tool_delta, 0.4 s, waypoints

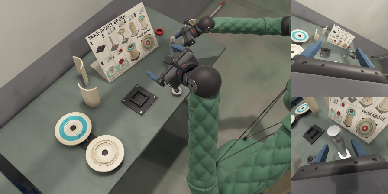R 153 1091 1049, -80 58 -13, -16 0 99, 72. L 53 659 561, -48 46 74, 67 -34 65, 110. Camera 1258, 0 84 54, 100 1 0

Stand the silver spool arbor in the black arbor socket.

R501501517500500500500 L500500500500500500500
